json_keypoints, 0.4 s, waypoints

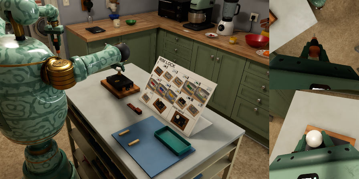R 644 -64 115, 57 11 -81, 17 -99 -1, 50. L 454 313 274, 0 0 -100, -43 90 0, 28. Base. Camera -457 -935 797, 71 48 -52, 56 -83 0
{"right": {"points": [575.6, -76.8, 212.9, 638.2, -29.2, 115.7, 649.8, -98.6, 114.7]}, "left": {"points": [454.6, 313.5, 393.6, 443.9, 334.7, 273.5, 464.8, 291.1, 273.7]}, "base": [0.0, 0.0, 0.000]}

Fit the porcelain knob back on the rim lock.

{"right": {"points": [575.5, -77.2, 203.2, 638.9, -34.6, 105.8, 648.9, -94.3, 105.0]}, "left": {"points": [454.4, 313.5, 394.0, 449.8, 321.9, 273.9, 458.5, 303.8, 274.0]}, "base": [0.0, 0.0, 0.001]}
